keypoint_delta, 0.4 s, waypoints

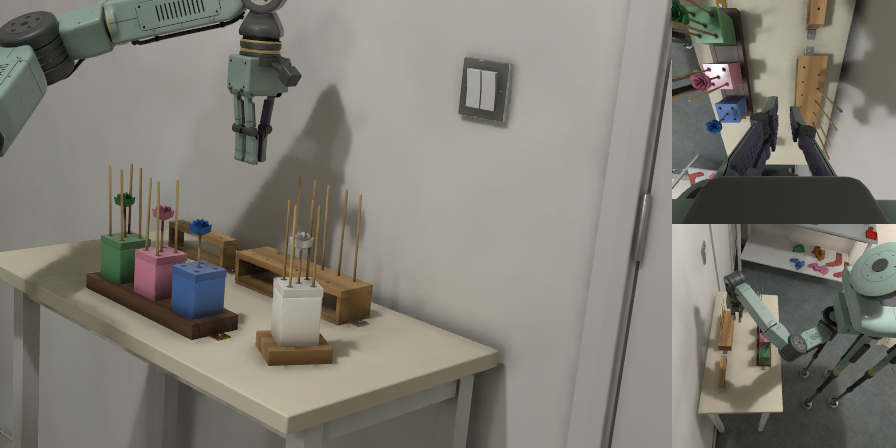R -107 280 1618, -1 100 0, 72 0 70, 15. Base. Camera 520, 2 23 97, 100 -8 0

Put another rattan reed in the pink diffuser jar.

R570518559 B500500500
